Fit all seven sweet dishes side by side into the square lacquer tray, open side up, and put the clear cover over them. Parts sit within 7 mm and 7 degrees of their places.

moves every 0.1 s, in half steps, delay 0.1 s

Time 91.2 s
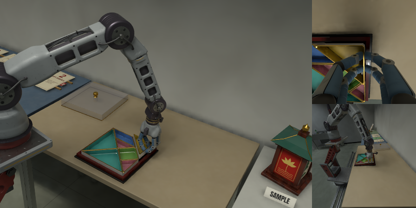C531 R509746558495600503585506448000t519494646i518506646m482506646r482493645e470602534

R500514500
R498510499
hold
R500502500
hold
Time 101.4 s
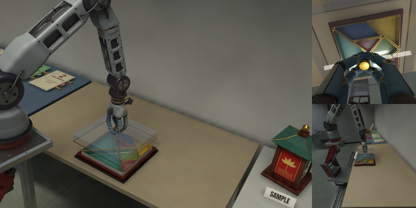C531 R473729561500600501576500436000t519497645i518506646m482504646r482495645e450577541

R505510486498502499500
R502504497
R501502498
hold
hold
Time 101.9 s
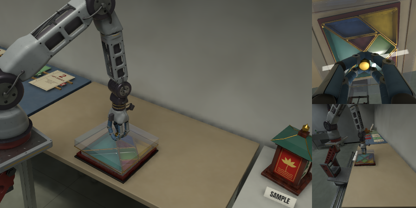C531 R474732558501600500576500435000t519497645i518506646m482504646r482495645e452579541

hold
R499504502501498498500
R499510502502494497500
R500520500502494497500
R500526500501496498500
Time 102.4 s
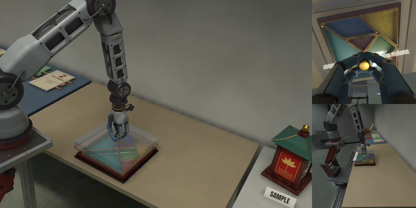C531 R474733558502600501577499437000t519497645i518506646m482504646r482495645e452581542

R500526500
R500518500
R500514500
R500516500
R500516500
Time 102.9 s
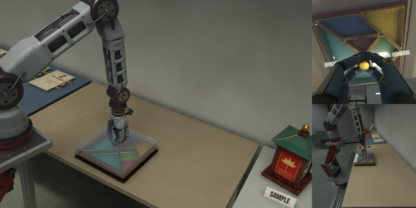C531 R474739558502600501578499437000t519497645i518506646m482504646r482495645e455586544

R500512500
R500508500
R500506500
hold
hold
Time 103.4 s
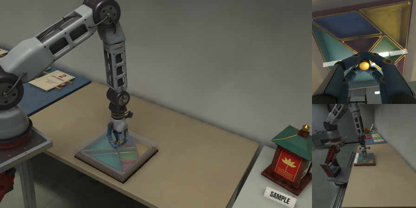C531 R474742558502600501578499437000t519497645i518506646m482504645r482495645e456588544

R500502500t499526483m500464473r500535474
Rt499516489i500473482m500474482r500525483
Rt499497498i500496496m500497496r500503496
Rt499483501i500514501m500515501r500485501
Rt499483502i500516502m500517502r500484502
Rt500486502i500516502m500516502r500485502
Rt500491501i500507501m500512502r500489502
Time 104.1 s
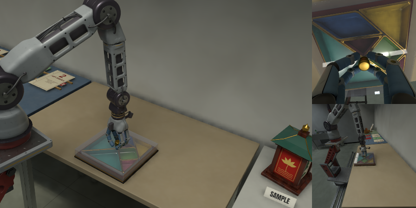C531 R474742558502600501578499437024t518480646i518520647m482518646r482482646e456588544

Rm500509501r500492501
Rr500493501
Rt500501500m500505501r500495502
Rt500504499i500495499m500497500r500502500
Rt500508497i500489496m500489497r500510497
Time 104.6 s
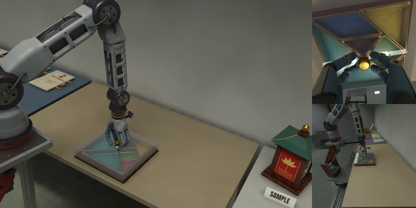C531 R474742558502600501578499437029t518477647i518521647m482524646r482477646e456588544

Rt500512496i500483494m500482494r500517495
Rt500499501i500504501m500501501r500498501
Ri500510503
R498488499501500498500t500491502i500514503m500511503r500488503
R498470499502500497500t500490501i500511501m500512502r500487502
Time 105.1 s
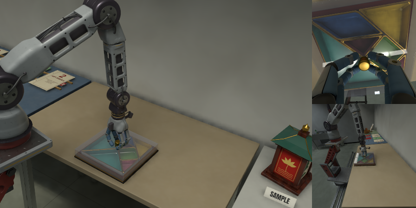C531 R474742558503600502578499437027t518478646i518521646m482520646r482480646e456587544

R500448500505500493500i500509501m500510501r500490501
R500426500509500491500t500495500m500506500r500494500
R498410499514500483500i500503500r500498500
R497398498522500472500
R495406497527500465500
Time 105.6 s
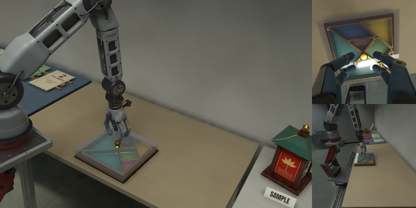C531 R474719558519597515577494437043t518470646i518530647m482529647r482470647e446570536

R495428497527500465500
R497456498525500468500
R497476498521500473500
R498488499515500479500
R500494500509500487500
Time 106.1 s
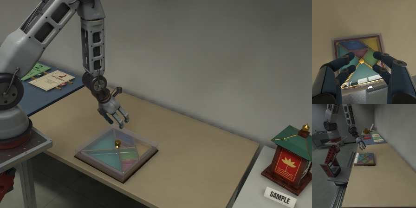C531 R474710558541586531575487435044t518470646i518530647m482529647r482470647e440563532

hold
R500500500501500498500
hold
hold
hold
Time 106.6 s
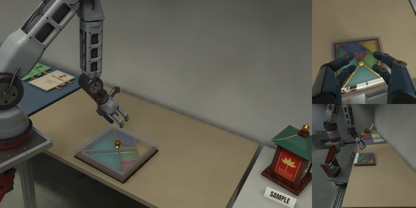C531 R474710558543585532575487435044t518470646i518530647m482529647r482470647e441563533

hold
hold
hold
hold
hold
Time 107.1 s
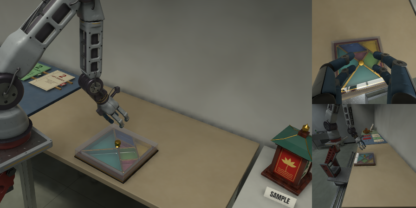C531 R474710558543585532575487435044t518470646i518530647m482529647r482470647e441563533

hold
hold
hold
hold
hold
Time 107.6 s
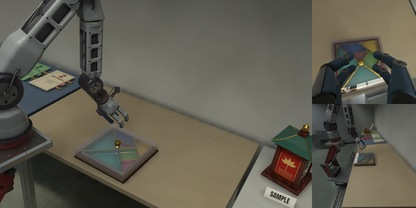C531 R474710558543585532575487435044t518470646i518530647m482529647r482470647e441563533

done
